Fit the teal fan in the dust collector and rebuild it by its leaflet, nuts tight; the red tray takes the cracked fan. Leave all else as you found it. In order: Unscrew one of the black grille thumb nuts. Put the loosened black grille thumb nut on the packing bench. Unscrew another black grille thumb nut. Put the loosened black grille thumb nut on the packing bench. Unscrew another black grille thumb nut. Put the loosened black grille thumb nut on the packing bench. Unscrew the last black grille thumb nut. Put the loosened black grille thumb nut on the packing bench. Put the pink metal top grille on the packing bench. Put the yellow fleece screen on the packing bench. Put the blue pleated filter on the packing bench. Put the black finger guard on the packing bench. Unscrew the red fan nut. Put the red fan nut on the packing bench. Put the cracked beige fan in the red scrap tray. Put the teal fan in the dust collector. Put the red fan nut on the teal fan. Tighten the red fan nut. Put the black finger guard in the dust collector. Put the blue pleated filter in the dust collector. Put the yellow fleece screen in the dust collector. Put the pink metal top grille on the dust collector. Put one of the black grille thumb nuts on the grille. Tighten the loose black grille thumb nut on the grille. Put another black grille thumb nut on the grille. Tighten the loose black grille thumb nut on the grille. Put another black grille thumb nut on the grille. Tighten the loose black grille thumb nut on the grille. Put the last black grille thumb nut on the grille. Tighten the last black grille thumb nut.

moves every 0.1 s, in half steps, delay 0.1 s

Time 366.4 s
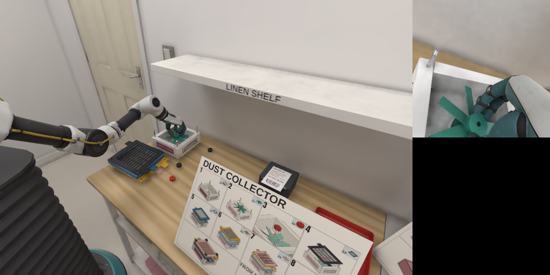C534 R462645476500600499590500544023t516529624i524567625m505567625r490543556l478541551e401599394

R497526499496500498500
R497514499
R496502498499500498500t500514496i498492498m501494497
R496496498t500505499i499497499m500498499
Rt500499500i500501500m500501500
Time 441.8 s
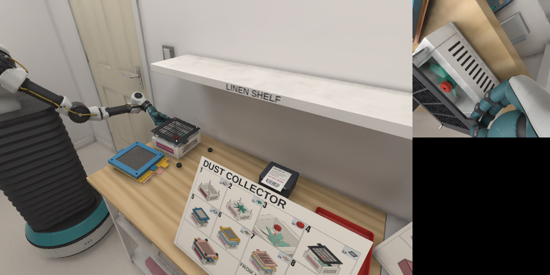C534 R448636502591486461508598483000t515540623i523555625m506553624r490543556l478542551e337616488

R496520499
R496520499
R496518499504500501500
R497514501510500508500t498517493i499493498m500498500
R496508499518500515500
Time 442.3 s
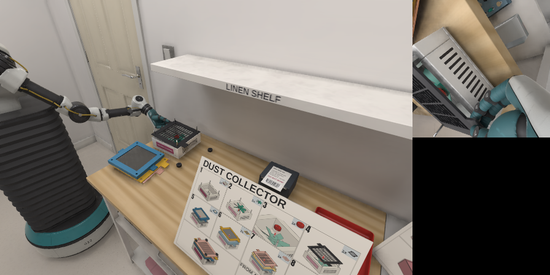C534 R448641501591486461508598484000t515540623i523555625m506553624r490543556l478542551e337616488

R498500499522500521500
R498498499525500525500m500496498
R498496499525500523500
R498496499516500515500
hold
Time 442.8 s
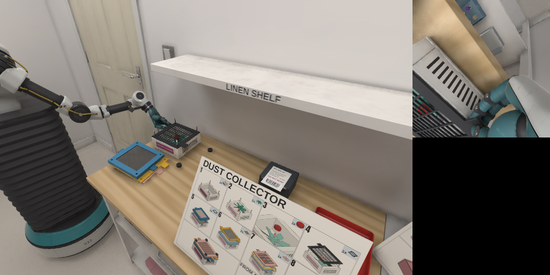C534 R448644501591510461490599503000t514541623i523555625m506555625r490543556l478542551e339616487

Rt499515494m499494497
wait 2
Rt500507497i500496499m500497499
Rt501500500i500499500m501500500
Rt500498500i500502500m501502500
Rt500498500i499503500m500503500
hold
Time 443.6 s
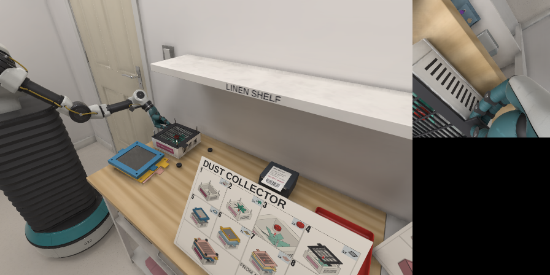C534 R448644501591513461488599505002t514539623i523557626m507557626r490543556l478542551e340615487

hold
Rt500496500i500503500m500504500r500499502l500499502
Rt500495501i501503500m500503500r500497504l500499503
Rt501495501r500498506l501498506
Rr500499504l500499504
R490496505r500500502l500500503
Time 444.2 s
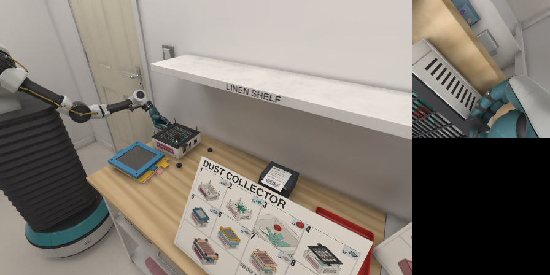C534 R448644501591513461488599505012t514534624i523561626m506561626r490540560l478541554e340615487

R475496509t500499500r500500502l500500502
R457496516502500501500t500499500
R446494518r500500502
R437498503507502503500r500500502l500500501
R427508478516504508500r500500502
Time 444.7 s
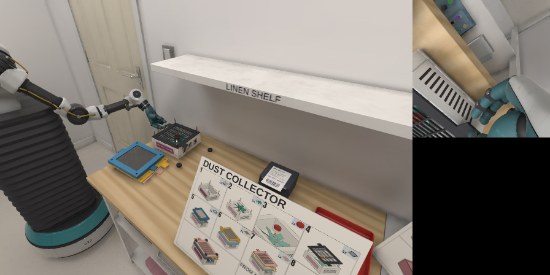C534 R441644504591514461487599506014t515532624i524561626m506561626r490540564l478540558e335619487

R418516453521506512500r500500502
R408520438521504512500l501499501
R405522435519504512500
R405522435517504511500
R416518439516506508500
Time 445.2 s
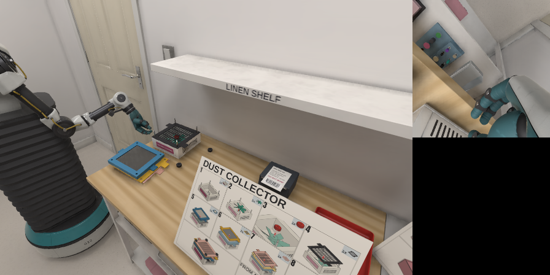C534 R420649493588529462478595522014t515532624i524561626m506561626r490540566l479539559e320630471

R429514446514504508500
R445510455512504507500
R458506464510502508500
R475502477507502505500
R489498489
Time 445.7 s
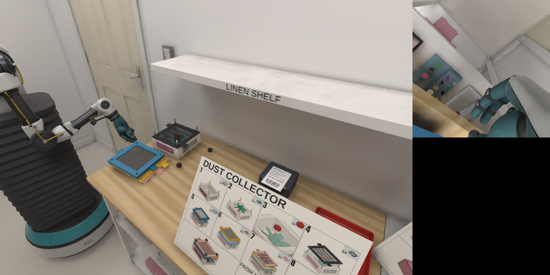C534 R403653481585540464472590534014t515532624i524561626m506561626r490540566l479539559e310633451

hold
hold
hold
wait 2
R500498500
hold
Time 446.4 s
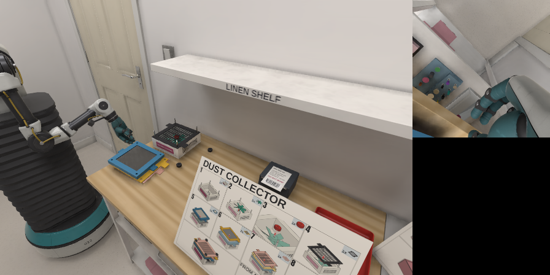C534 R402654479584541464472589535014t515532624i524561626m506561626r490540566l479539559e309633448

hold
R497498501
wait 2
R499492502
R499476502e503480499
R499458502e503462499
R499444502e503450499
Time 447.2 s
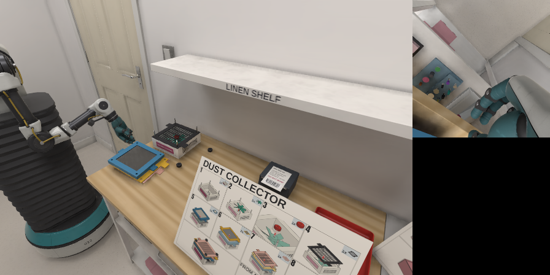C534 R402652479584541464472589535014t515532624i524561626m506561626r490540566l479539559e309632448

R496450500e501452498
R497458501e499454497
R498474499e496462499
hold
hold
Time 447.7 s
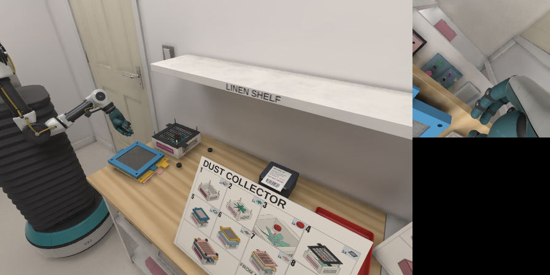C534 R402641479584541464472589536014t515532624i524561626m506561626r490540566l479539559e309620448

hold
hold
hold
R484502481495494502500t500499500i500501500m500501500
R467512457490488505500t500498500i500502500m500502500
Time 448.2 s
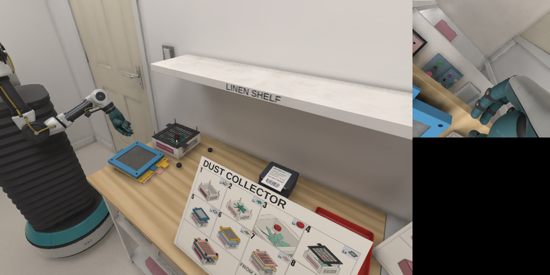C534 R402641479584541464472589535014t515532624i524561626m506561626r490540566l479539559e309620448

R452520436484482509500t500498500
R446522425483478511500t500498500i500502500m500502500
R447522426484480509500
R457522434487484506500t500498500i500501500m500501500
R471518448490490505500i500501500
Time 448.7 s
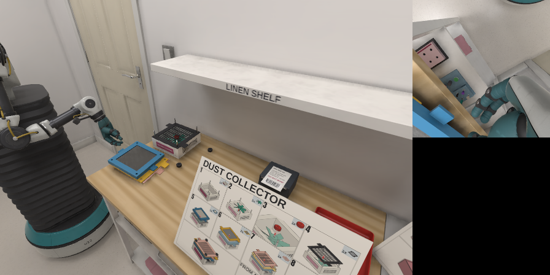C534 R391647463586542472462590519019t515530624i524564626m506564626r490540566l479539559e302615427

R480512462494494504500
R490506481497496503500
hold
R499498502
hold
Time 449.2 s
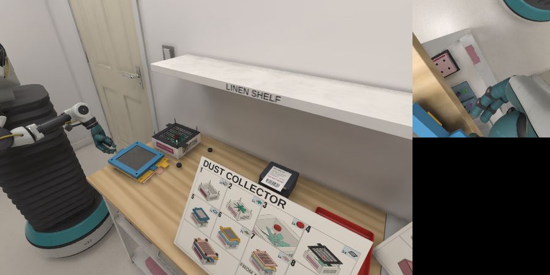C534 R386650455587543475458590512021t515529624i524565626m506564626r490540566l479539559e300609414

hold
R516500498
R533504492
R540504490
R535502492
R528500494
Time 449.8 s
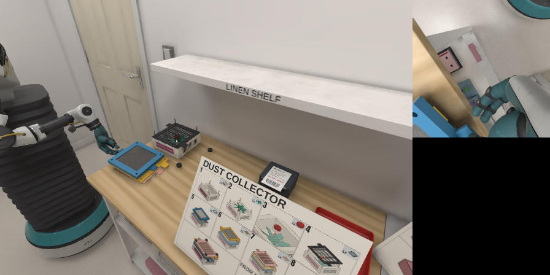C534 R391651453587544475458590512021t515529624i524565626m506564626r490540566l479539559e305607413

R524498494
R514498497
hold
hold
Rt501501500i500499500m500499500
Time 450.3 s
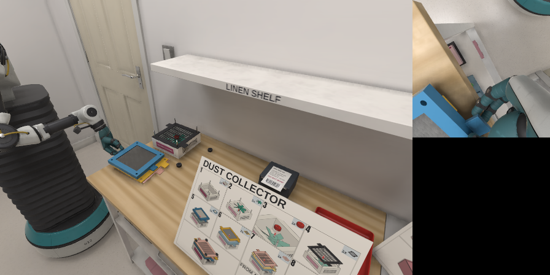C534 R397651452587544475458590512021t515529624i524565626m506564626r490540566l479539559e309605412

Rt501505499i500497499m500497499r500500499
Rt501512497i499494498m500494498r500500497l500500498
Rt500503499i500498499m500498499r499500500l500500501
Rt500504499i500498500m500498499r500500499l500500499
Rr500501498l500501498
Rr500500497l500500497
Rr500501498l500501498
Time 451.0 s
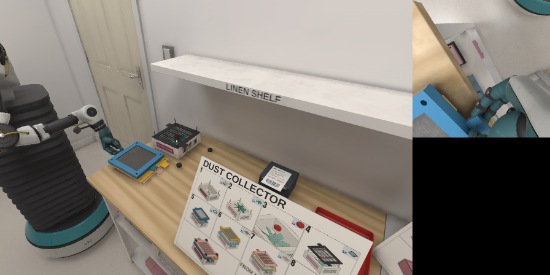C534 R396651452587543475458590512012t515533623i524561625m506560624r490540564l479539558e309605412

Rr500500499
hold
Rr500500499
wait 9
Rt500503500
Rt500501500i500501500m500501500r500500502l500499501
R499498504t500498501i500503501m500503501r500499503l500500502
R498498506t500497500r500499504
R498498506499500497500t500503500i500499500m500500501r500500503l501499502
Rt501508498i499496499m500497499r500501500l501499500
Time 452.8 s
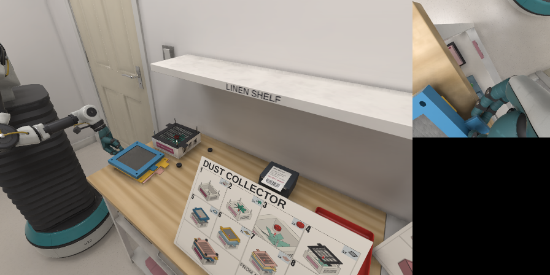C534 R396652452586544475458590512016t515532624i524563626m506562625r490540564l478540558e309605412

Rt501509498i499495499m500496499r500500497l501500498
Rt500498500i500501500m500500501r500500501l500500501
Rt499497501i501501500m500501501
Rt500503499i500498499m500498499r500500501l500500501
Rt501513496i499493498m500494497r500500497l500500497
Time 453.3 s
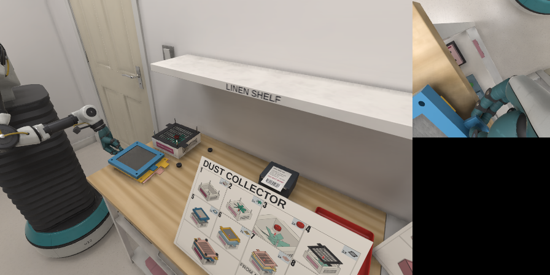C534 R396651452587542475459591512010t515535623i523561625m506561625r490540566l479539559e308606413

Rt500499501i500499500m500499500r499500500l500500501
Rt500499500m500499500l500500501
Rt501506498i500497499m500496499r500501499l500500499
Rt501513495i499494498m500493497r500500497l501501497
hold
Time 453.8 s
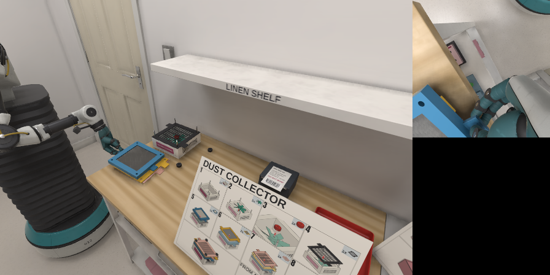C534 R396651452587542475459591512003t516540622i524558625m506558624r490541564l478539558e308606413

Rt501511496i499493498m499493497r500500497l501501498
Rr500500497l500500498
Rl500500498
Rt501512496m500493497r500501497l500500498
Rl500501498
hold
Ri498493498m499492497r500501498l500501498
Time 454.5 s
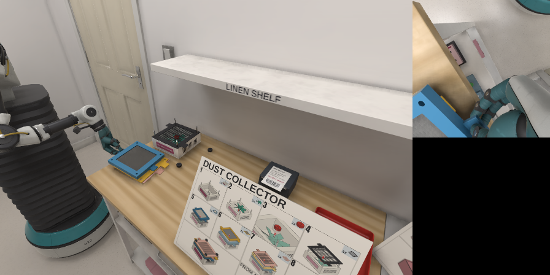C534 R396651452587542475459591512001t516541622i524558625m507557624r490541558l478541553e308606413

hold
hold
Ri499493497r500501499
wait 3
R501492503493500484500t502514494i499492497m500492496
R499486502487498467500t502515494i499491497m500491496
R497484503484498457500
R497484501483498455500t501516494
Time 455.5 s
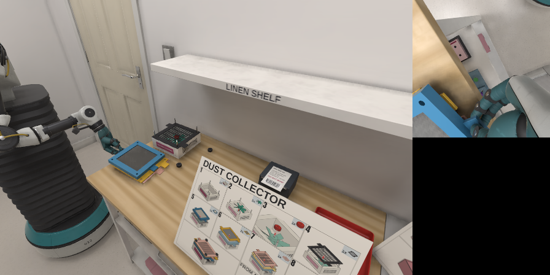C534 R397650452591532474469595508001t516541623i523557625m506557624r490543556l478541551e303609416

R500486500483500457500
R502486501483498457500
R502484501483498457500
R503484499481496454500t501519492i499494498m499494498
R503484499483496455500
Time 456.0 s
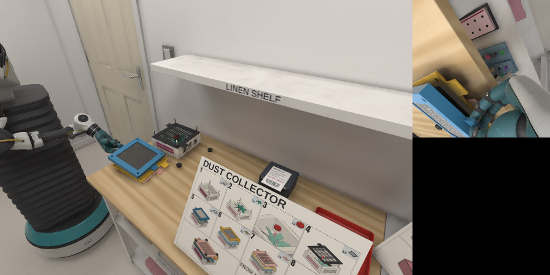C534 R397645451596492473506600493002t516538624i523556624m506555624r490543556l478541551e291614423

R502482501484496459500
R501470503489498474500
R503454503
R509442506
R516440508500502500500
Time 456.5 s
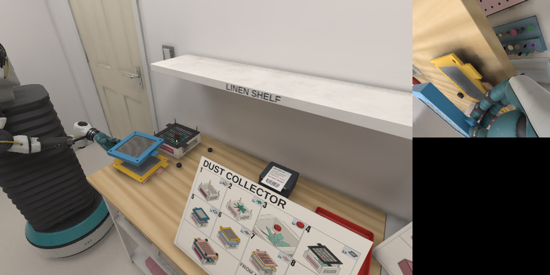C534 R398638451590464477532593484002t516538624i523556624m506555624r490543556l478541551e290614422

R530442527502506501500
R544446547501508503500
R552454563501508503500
R555466569501506503500
R557478569t500521491m500495498
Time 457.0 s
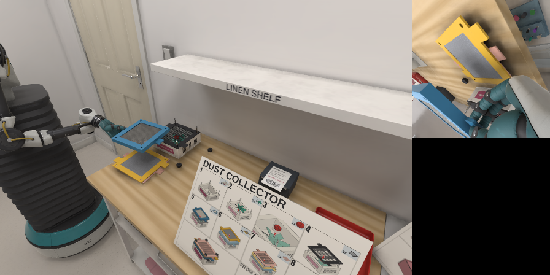C534 R406625459590467472530594484002t516538624i523556624m506555624r490543556l478541551e298617431

R558486570500504500500
R561494569499504502500
R562498567501504503500
R563502565
R561508563502502501500
